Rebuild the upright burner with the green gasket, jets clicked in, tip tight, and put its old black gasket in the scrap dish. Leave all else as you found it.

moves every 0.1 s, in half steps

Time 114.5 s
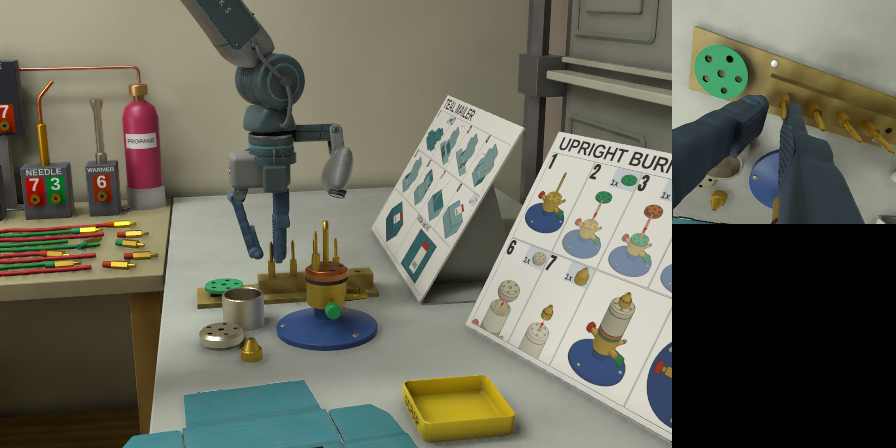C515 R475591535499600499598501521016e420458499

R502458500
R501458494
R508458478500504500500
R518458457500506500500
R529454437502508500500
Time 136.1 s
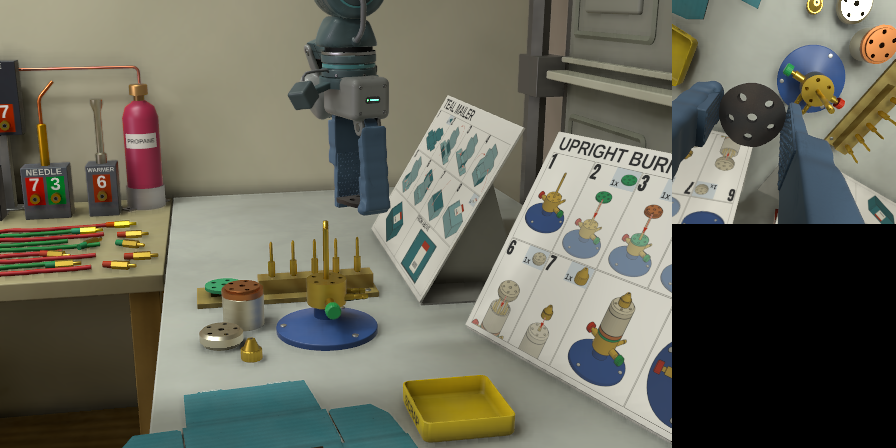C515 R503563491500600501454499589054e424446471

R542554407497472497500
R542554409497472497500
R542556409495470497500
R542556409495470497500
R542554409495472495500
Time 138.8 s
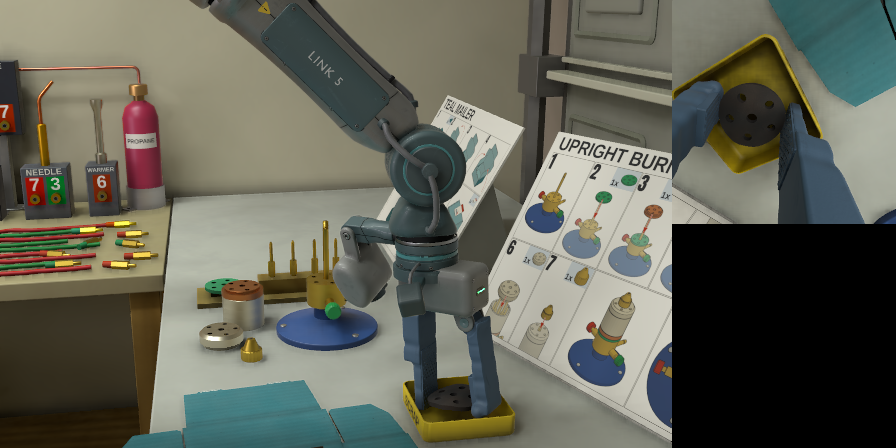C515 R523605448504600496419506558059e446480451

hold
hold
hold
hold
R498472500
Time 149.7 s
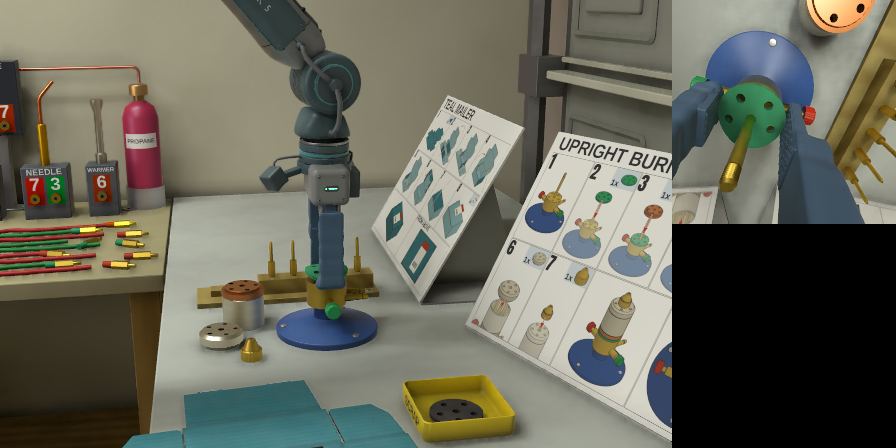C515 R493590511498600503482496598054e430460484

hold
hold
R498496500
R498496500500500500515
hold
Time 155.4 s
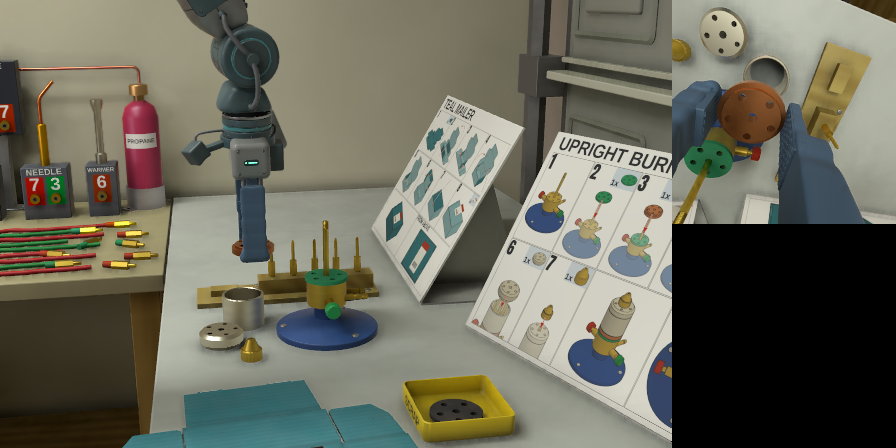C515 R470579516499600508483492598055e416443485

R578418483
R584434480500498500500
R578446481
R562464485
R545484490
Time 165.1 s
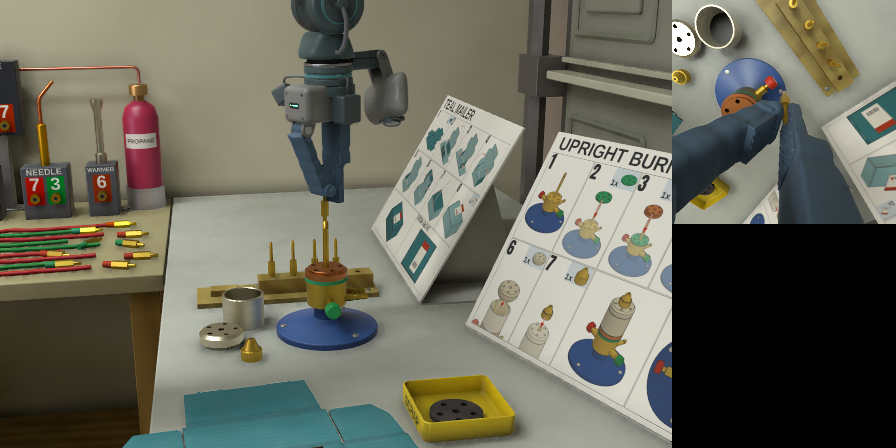C515 R495567520500600500575500567004e422450485

R469498441500540500500
R467498442500538500500
R467498442500538500500
R470498445498538500500
R474500454498530500500
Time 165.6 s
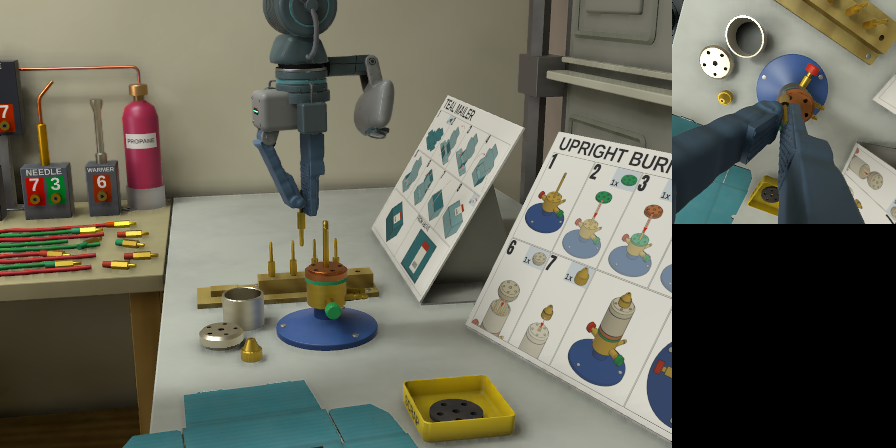C515 R487567504500600500593500536004e418442478

R481500467498522500500
R490500484500512500500
hold
hold
R496496501
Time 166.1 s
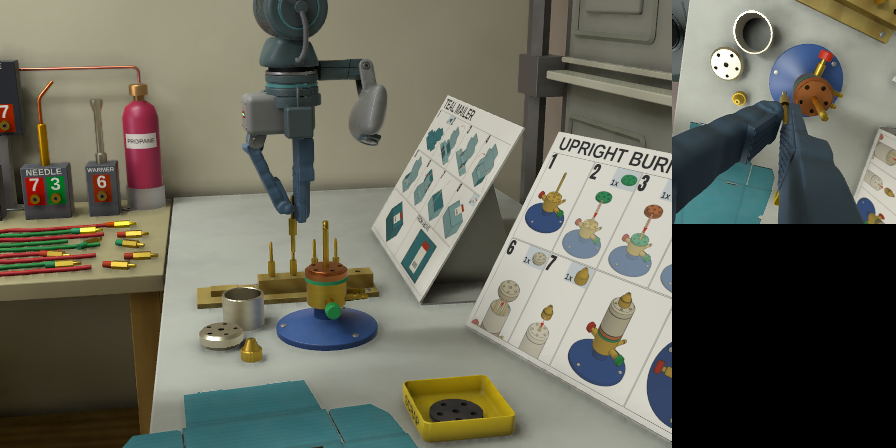C515 R485567500500600500597500526004e417440476

R498496498500502500500
R509496496500516500500
R523498495498530502500
R529506494498534502500
R527514492500530500500
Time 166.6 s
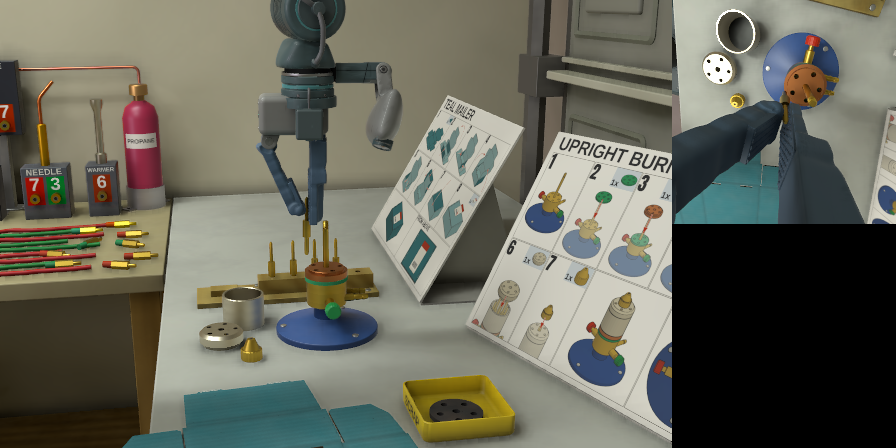C515 R490568499498600499600502506004e420443476

R515520495500520498500
R503522497
R498522500
R498518500
R496510501
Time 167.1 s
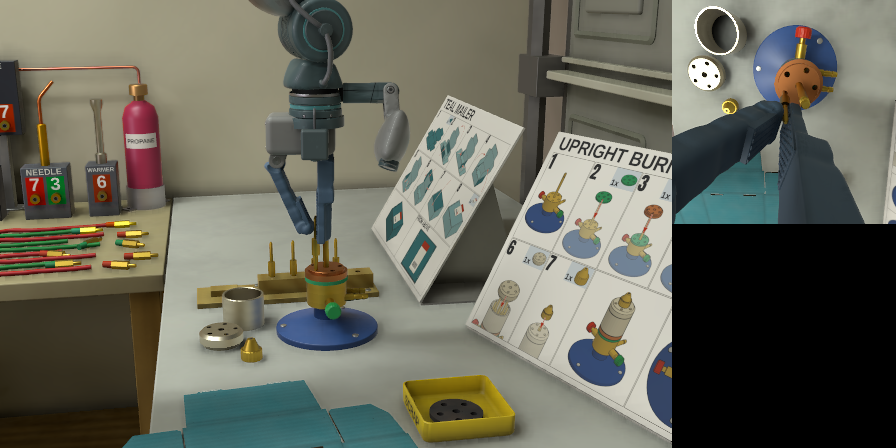C515 R491574498499600499600501500004e423447476

hold
R496498499500500500500
hold
R498500498
R498512500
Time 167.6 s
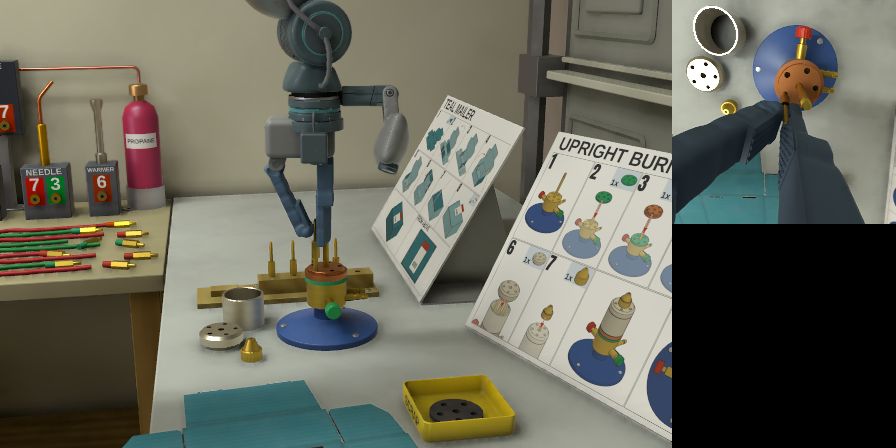C515 R491575498499600500600501500004e423447476

R496524501
R496528501
R498526498
R498524498
R496530499
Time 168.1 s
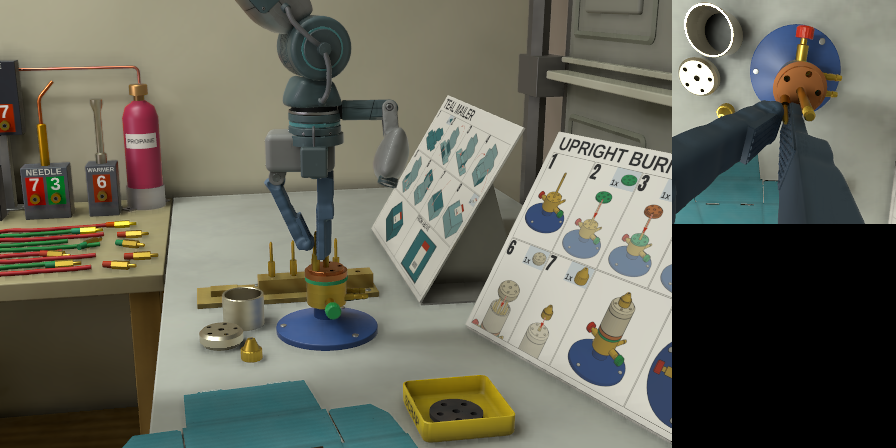C515 R491579499500600500600500500003e425450477

R496532499
hold
hold
R496518499
R496506499
R498500498
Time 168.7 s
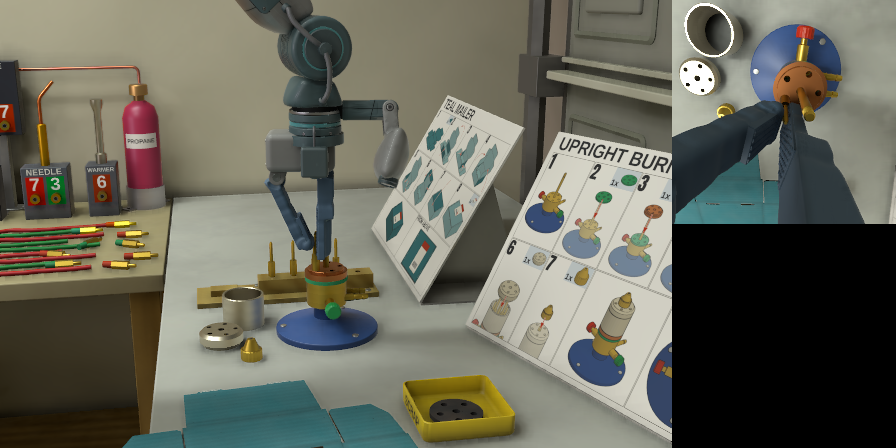C515 R491579499499600500600501500003e425450477

R498496498
R498494498
hold
hold
R498494498500500500510
hold
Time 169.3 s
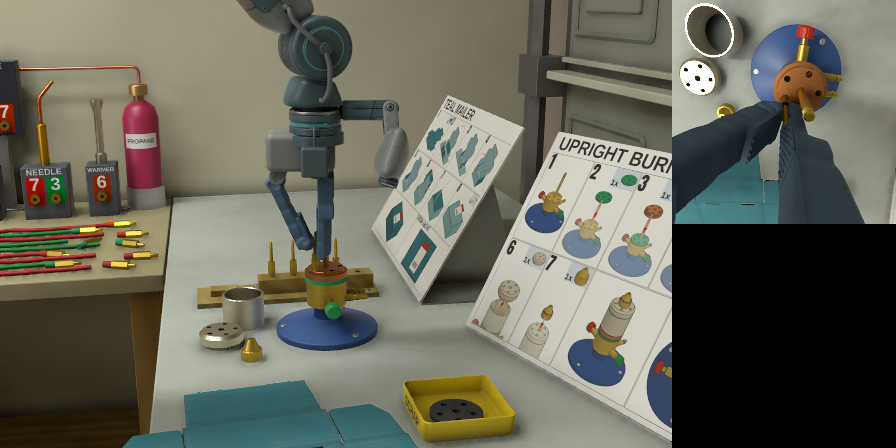C515 R491579499499600500600501500003e425449477

hold
hold
R496498501
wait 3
R498484500
R500468500
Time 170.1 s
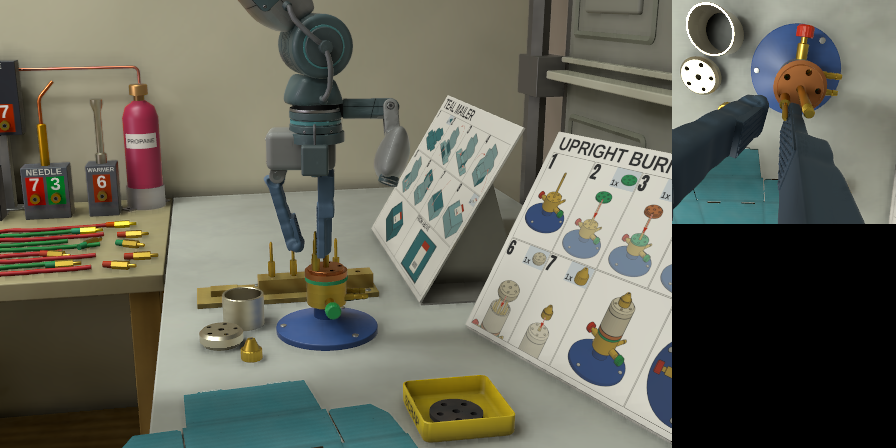C515 R492578498499600500600501500016e425449476

R500438500
R498420502500498500500
R494418509500496500500
R490430519500494500500
R484454532500492500500
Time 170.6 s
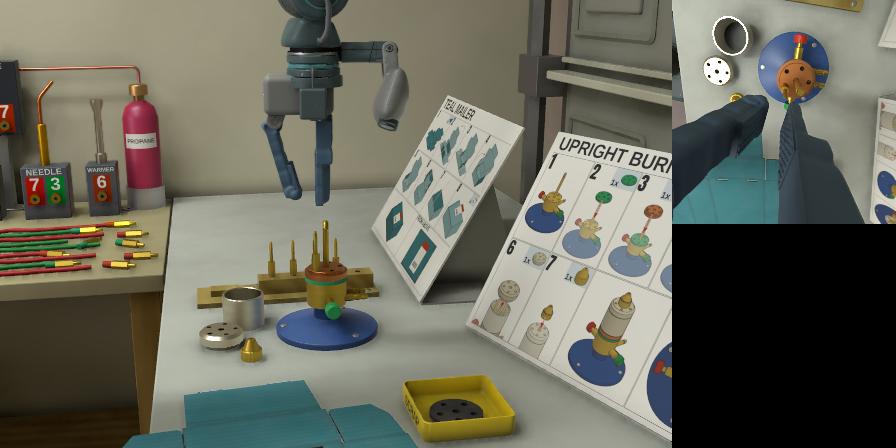C515 R491560500499600500600501502016e417441475

R479482543500492500500
R469514558500492500500
R464540569500490500500
R463554575500488500500
R463558575500490500500
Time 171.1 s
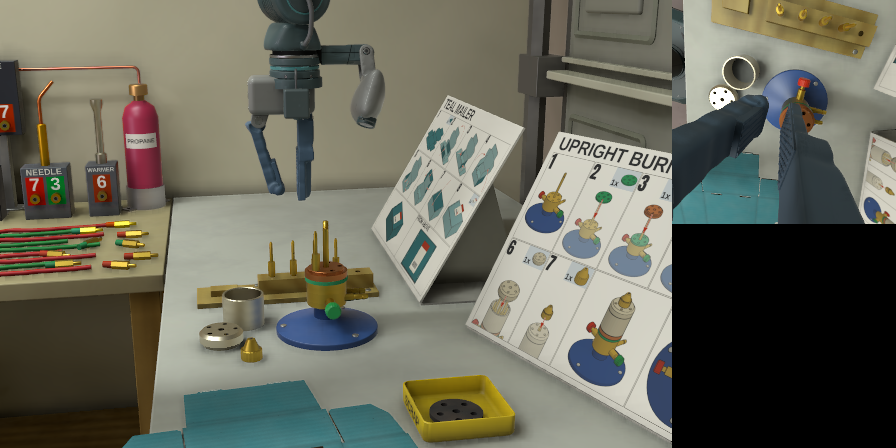C515 R484565516499600499599501511016e416442483

R463560575500490500500
R462558571502490500500
R468552562502492500500
R475546548502492500500
R484536530
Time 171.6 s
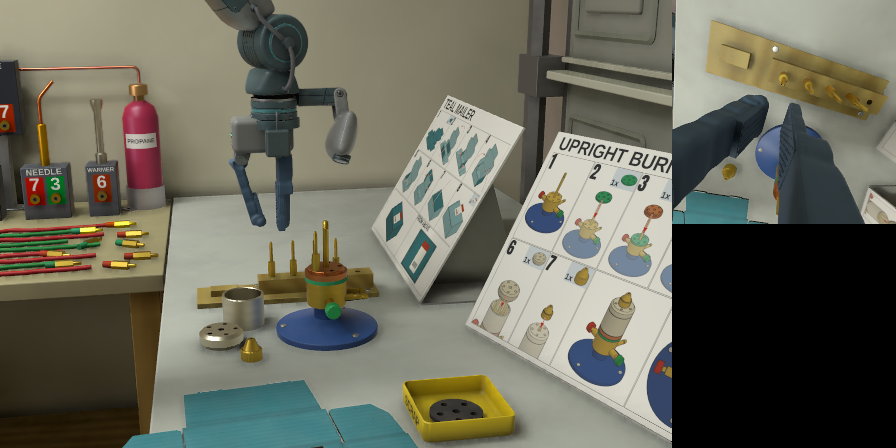C515 R476580533499600499598501519016e417451496

R491526514
R497512503
hold
hold
hold
hold
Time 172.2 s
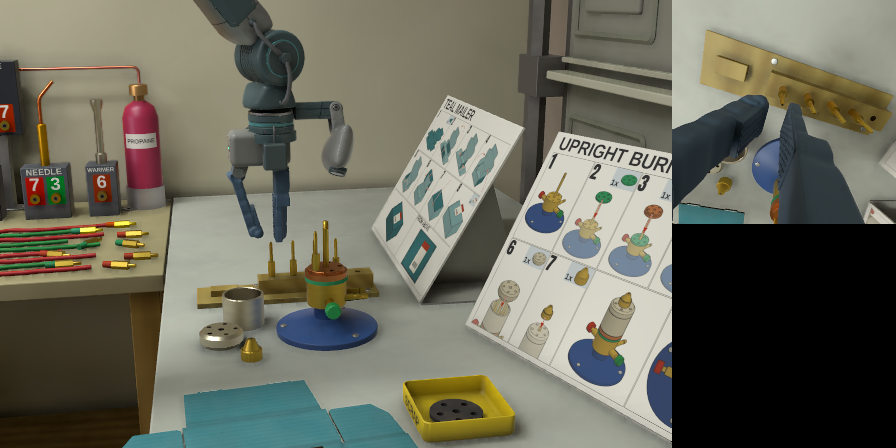C515 R475584535499600500598501520016e418453497

R500512498
R500528498
R498534498
R498530498
R495522497500498498500
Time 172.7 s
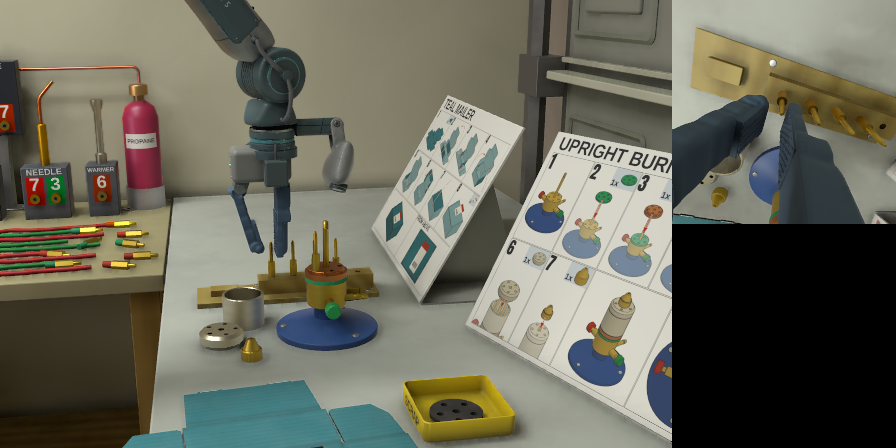C515 R475590535499600500598501520016e420457499

R495516497
R496506499500500500500
R498500498
hold
R498498498500500500484
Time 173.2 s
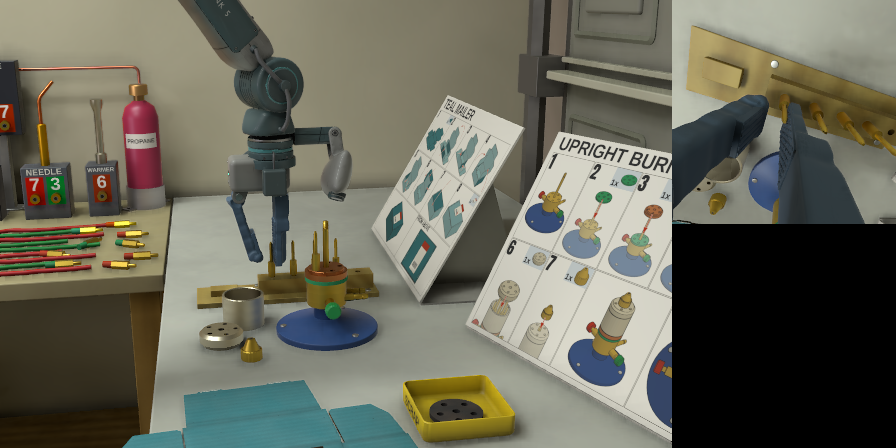C515 R474593535500600499598501521016e421458499

hold
hold
hold
hold
hold
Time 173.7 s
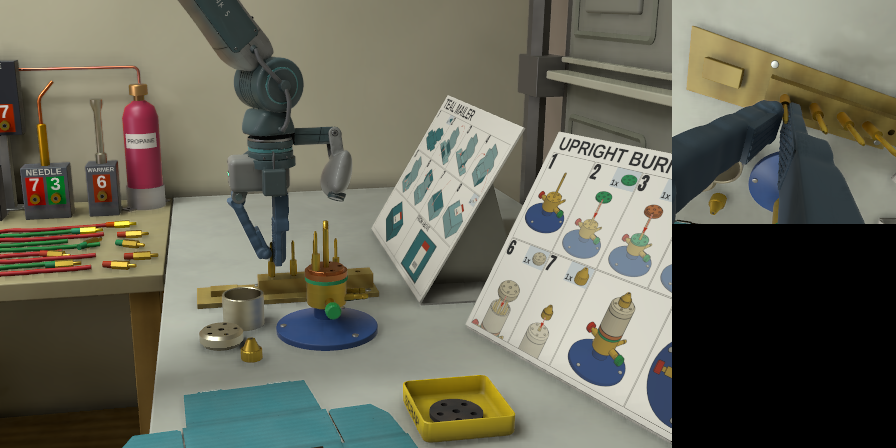C515 R474593535500600499598501521004e421458499

R498476498
R500452498
R502424498500496500500
R505410493500492500500
R514410481500488500500
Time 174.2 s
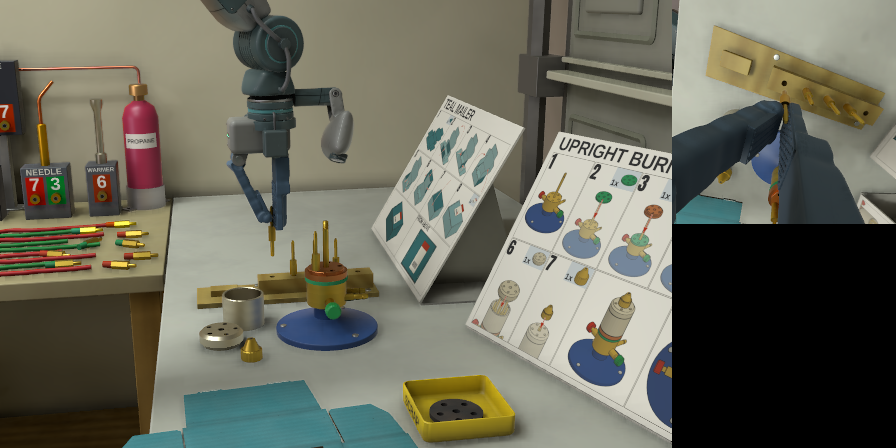C515 R475577534500600500597500525004e416450496

R526422466500484500500
R543444450500480500500
R554464437500480500500
R562482428500478500500
R566492425500478500500
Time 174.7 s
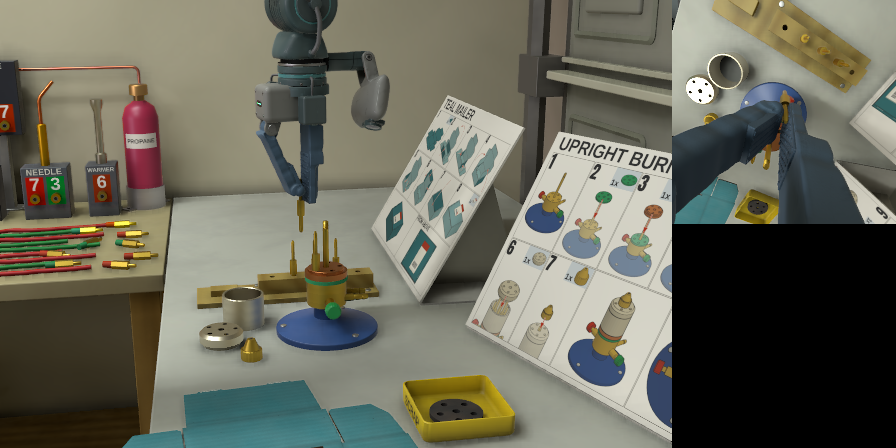C515 R489566519500600500591500542004e418446486

R565498423498478500500
R564500425498480498500
R556498435500482498500
R544498448500484498500
R531498463500488498500
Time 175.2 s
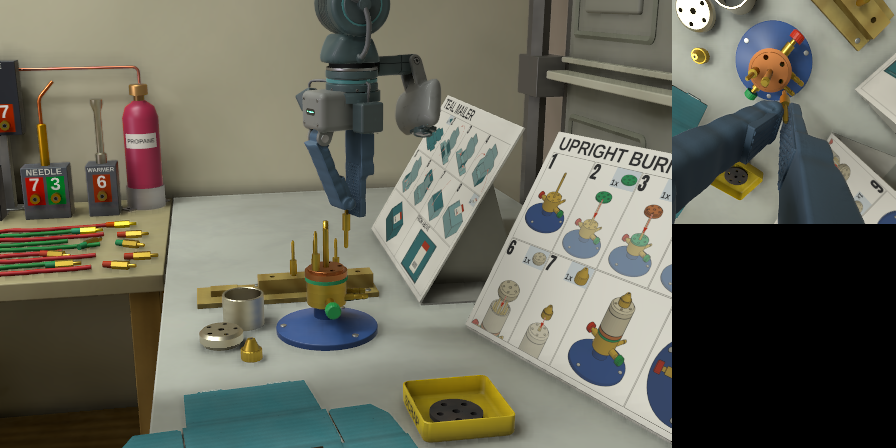C515 R504567502500600500582501557004e426451477

R519500475500492498500
R508500488
hold
hold
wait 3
R497496503
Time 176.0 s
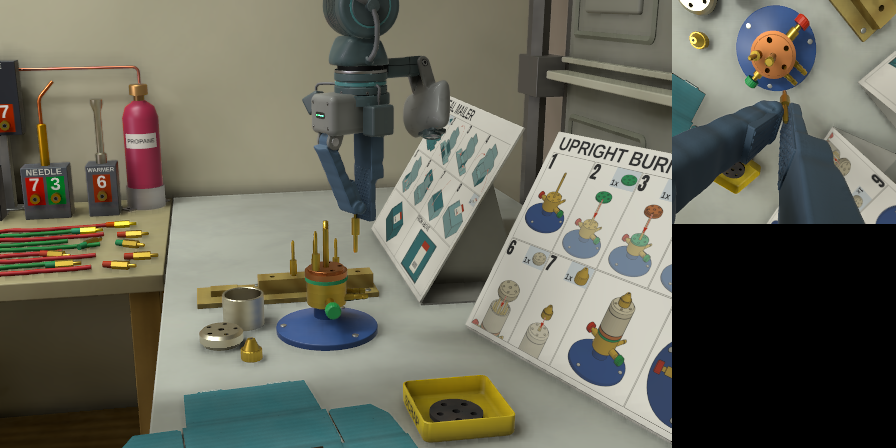C515 R506567500500600500581500559004e428452476

hold
hold
hold
R479498498500490500500
R462500496500480500500
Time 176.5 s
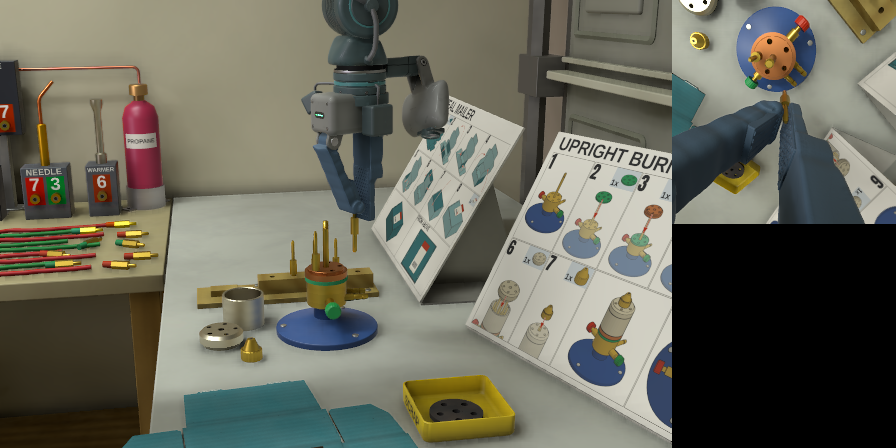C515 R504567500500600500579500561004e427451476

R460506494500480500500
R471516496500486502500
R485524497
R494524499
R496518499
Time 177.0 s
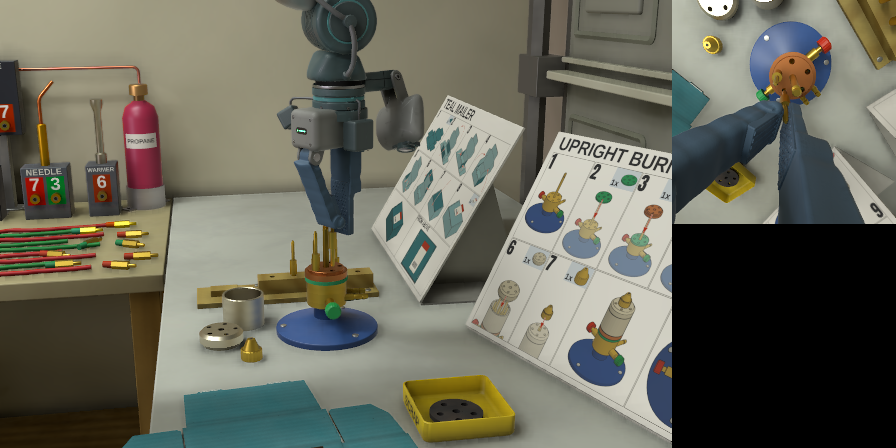C515 R499572499499600500572501569004e426450476

R496514501500498498500
R498508500
hold
hold
hold
R498510500
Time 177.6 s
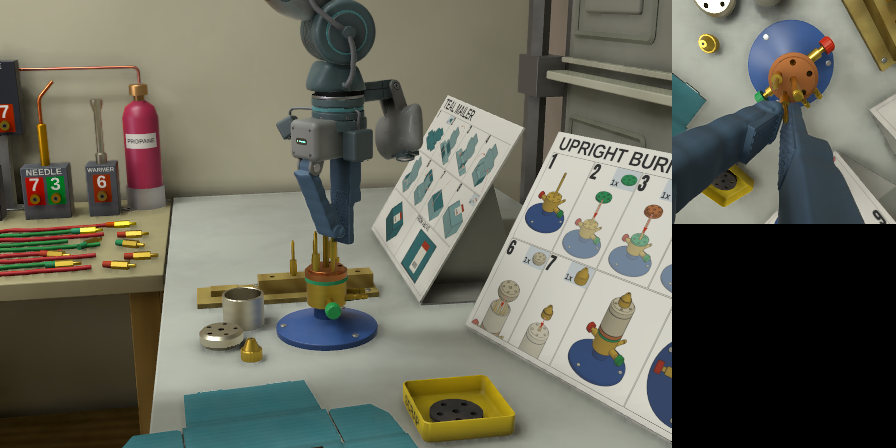C515 R499574499500600500572500570004e427451476

R498524500
R496530501
R498526500
R496524499
R498530500
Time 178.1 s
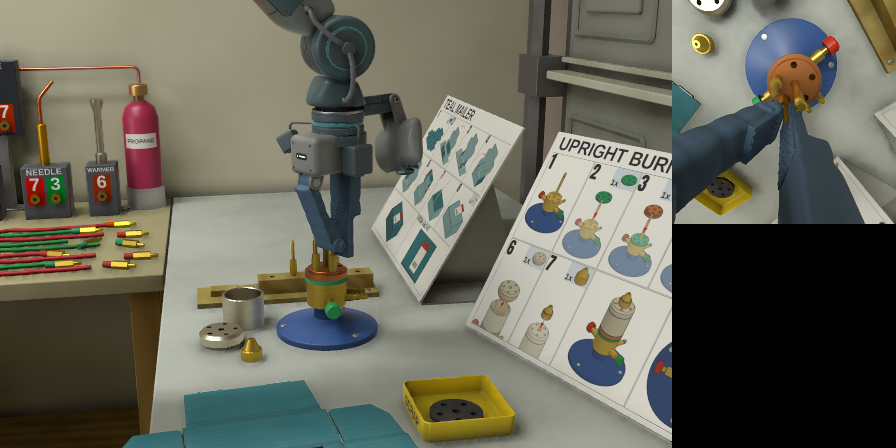C515 R498579499500600500572500570003e429454477

R498532500
hold
hold
R498518498
R498506498
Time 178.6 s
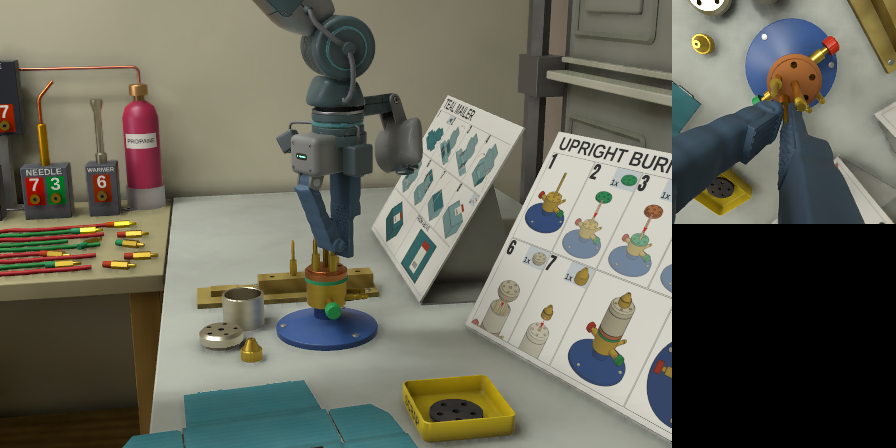C515 R498579499500600500572500570003e429454477

R498498500
R498494500
R498492500
hold
hold
R498492500500502500510
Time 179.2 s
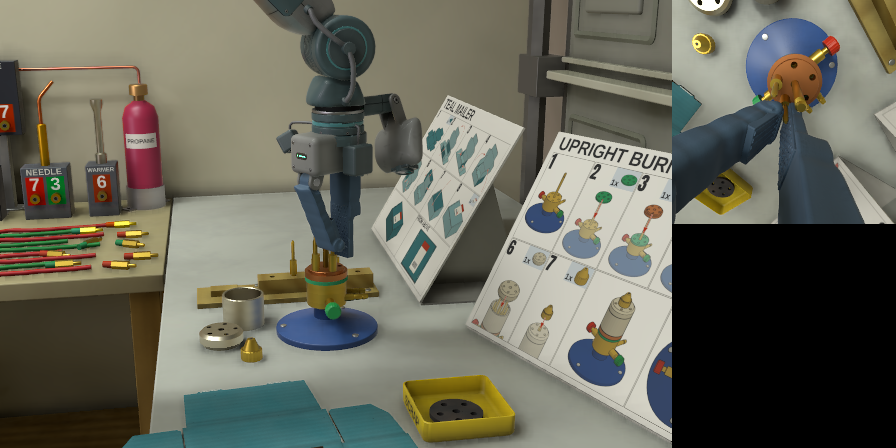C515 R498579499500600500572500570004e428453477

hold
hold
hold
hold
hold
R498482500
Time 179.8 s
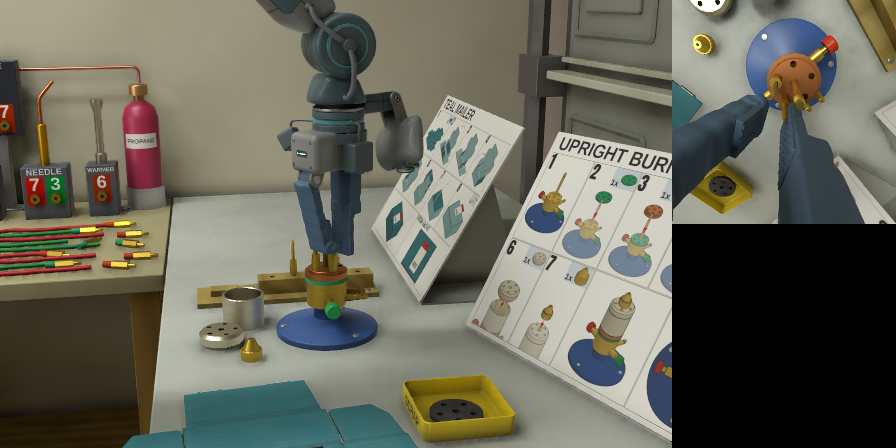C515 R498578499499600500572501569016e428453477

R498464502500498500500
R499436506500496500500
R498422509500492500500
R498428521500484500500
R498452537500478500500
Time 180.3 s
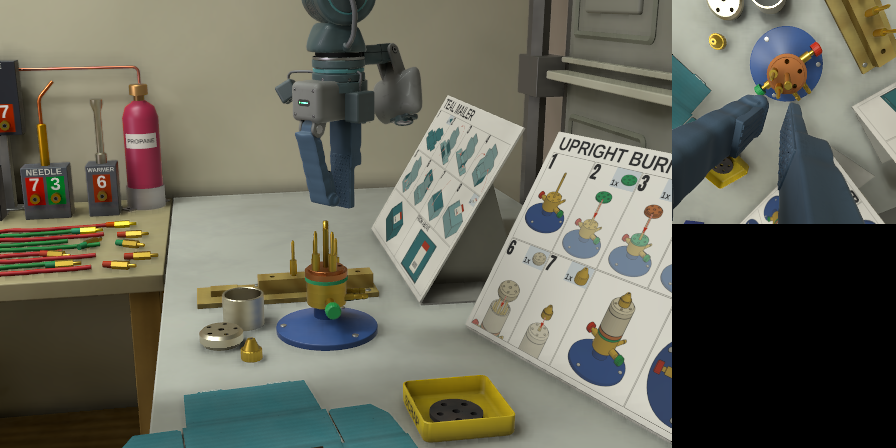C515 R499562502500600500566500575016e423447476

R499488562500472500500
R498518578500468500500
R499542590500466500500
R498550597500466500500
R498554597500464500500
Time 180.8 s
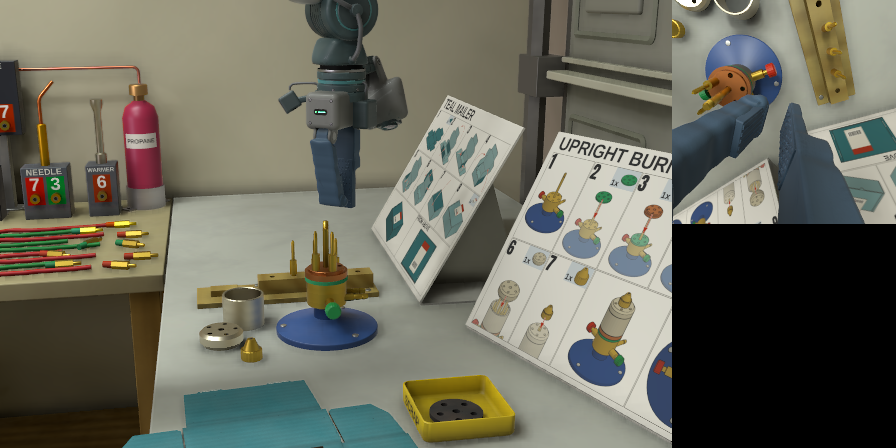C515 R499570524499600499541501591016e425455487

R498554595502466500500
R499552582502470500500
R498544568502474498500
R499536543502482498500
R498528521502490500500
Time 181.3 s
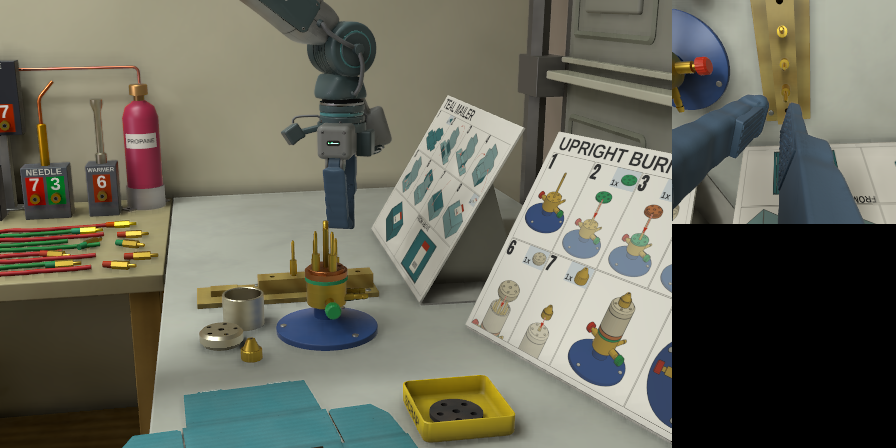C515 R500583542500600499519501598016e428470499

R499514506502496500500
hold
hold
hold
R498498498
hold
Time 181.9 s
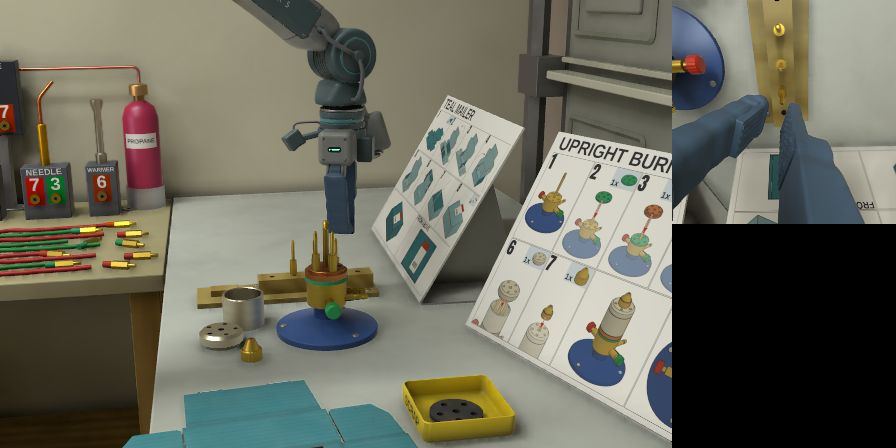C515 R500584542500600499518501598016e429472500

R498506498
R498520498
R498530498
R500532498
R498528498
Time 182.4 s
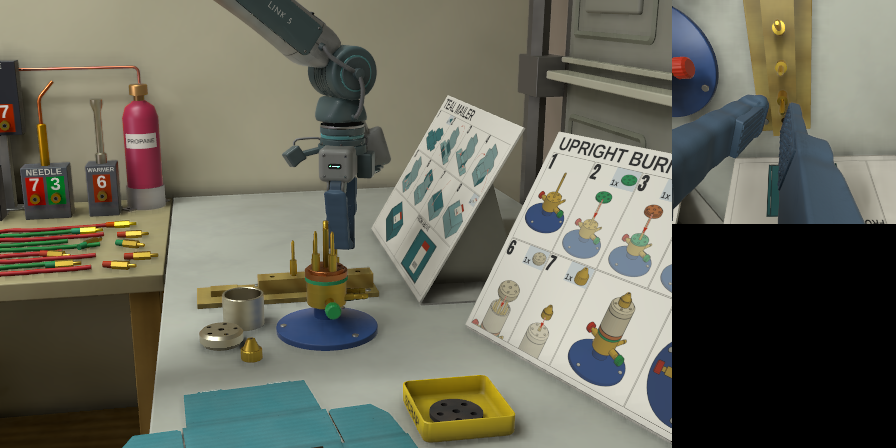C515 R500591542499600499518501598016e430475500

R497518497
R497508497
R497502497
hold
R498498498
R498498498500500500484
hold
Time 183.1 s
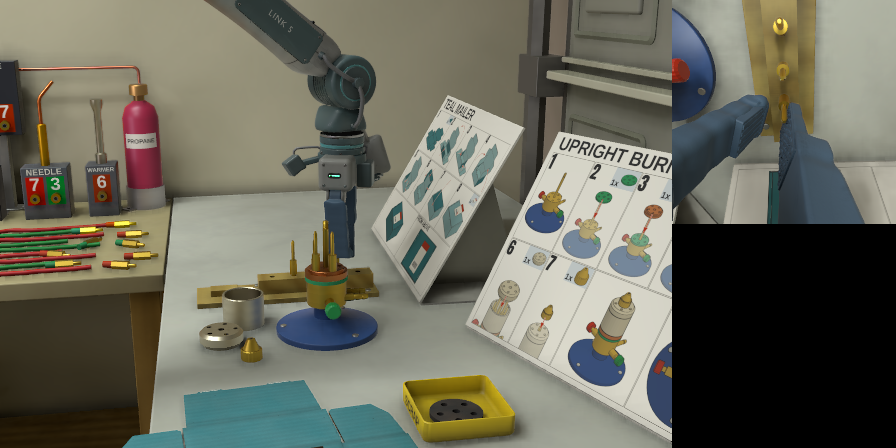C515 R500593542500600500518501598016e431477501

hold
hold
hold
hold
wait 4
R500498498
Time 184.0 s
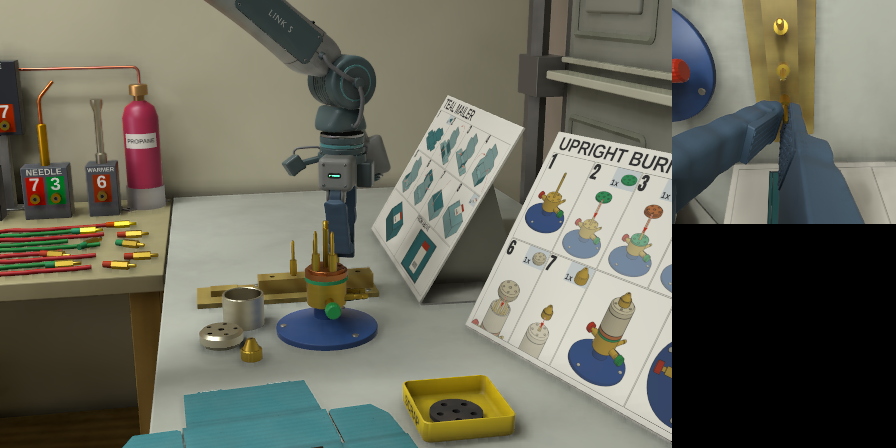C515 R500593542500600499518501598004e431477501

hold
hold
R498476498
R497448497500498498500
R499418494500492500500
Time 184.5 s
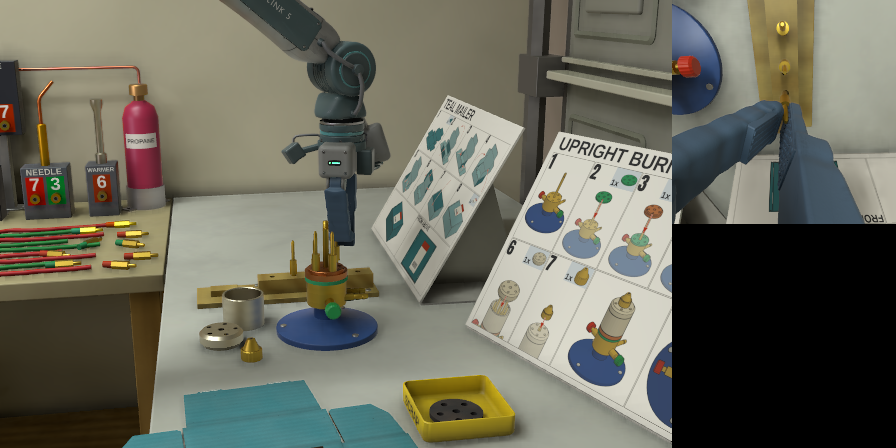C515 R500586541500600500516500599004e430473500

R497404486500486500500
R500406469500478500500
R502422451500470500500
R503448428500466502500
R503470416498464502500
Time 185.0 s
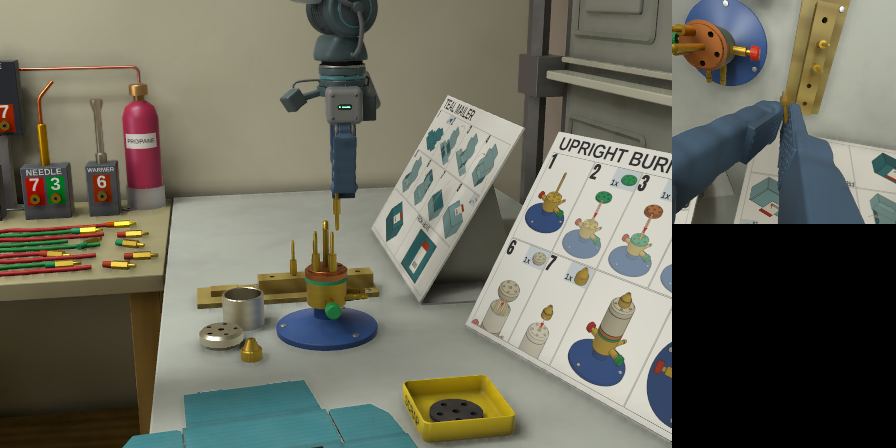C515 R500567529500600500492500600004e425459492

R503486416498468500500
R502496424500472500500
R500500443500478500500
R500502461498484500500
R498500482
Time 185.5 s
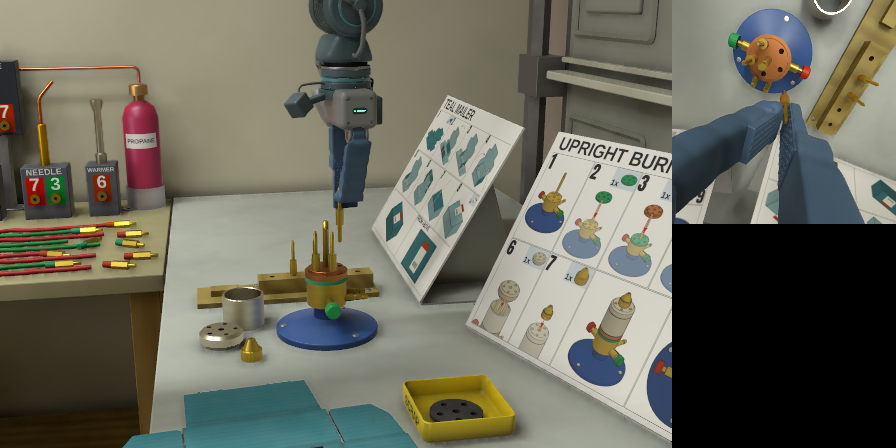C515 R501567514500600500471500596004e426453483

hold
hold
hold
hold
R496496482500488500500
R497498466500478500500
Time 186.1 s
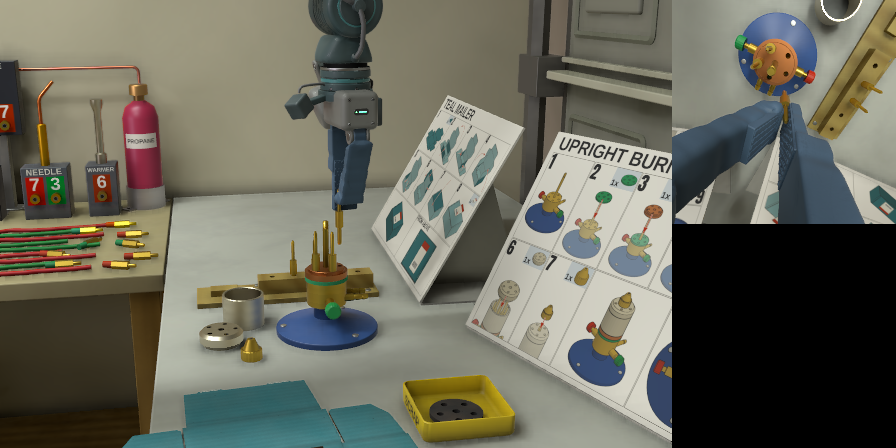C515 R501567511500600499466501594004e425453482

R498506464502478498500
R496518472500484498500
R497524486500492500500
R497522497
R498518500
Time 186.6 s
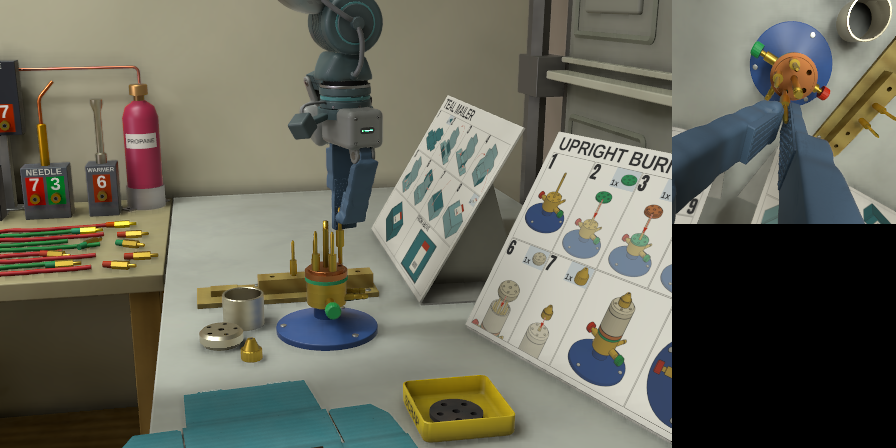C515 R501572506500600500457500590004e427453480

R496514501
R496508501
hold
hold
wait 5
R498512500
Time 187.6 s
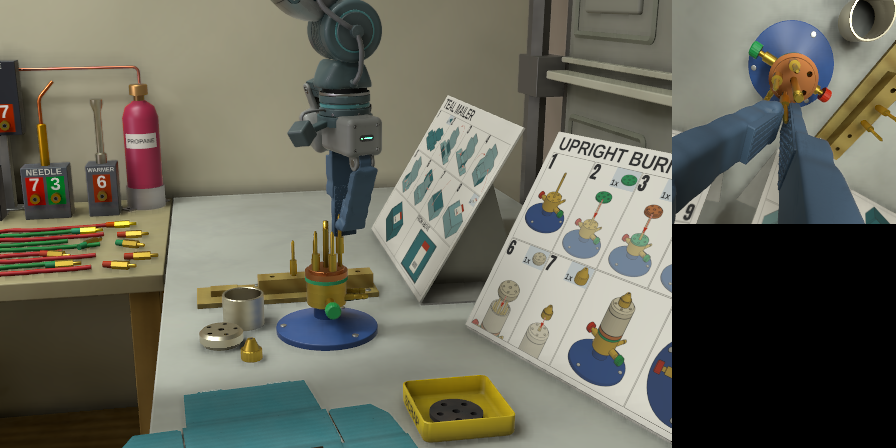C515 R501574507500600500457500590004e428454480

R498526500
R496530501
R498524500
R496524499
R498530500
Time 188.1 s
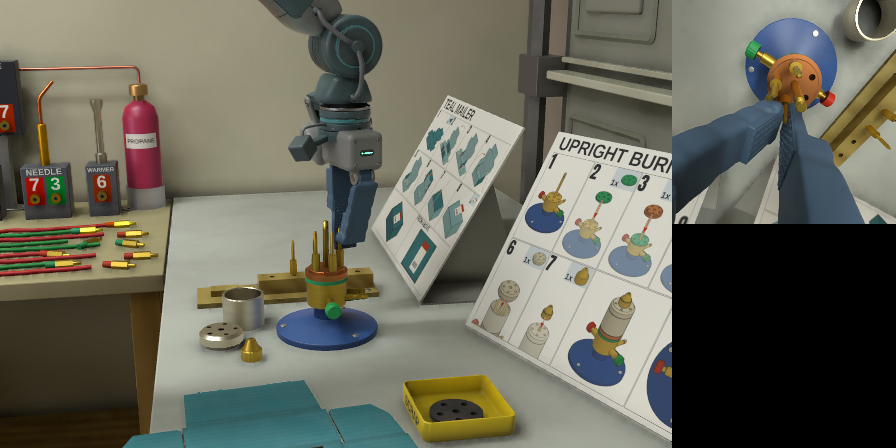C515 R501579507500600500457500590004e430457481

R498532500
hold
hold
R496518501
R496506501
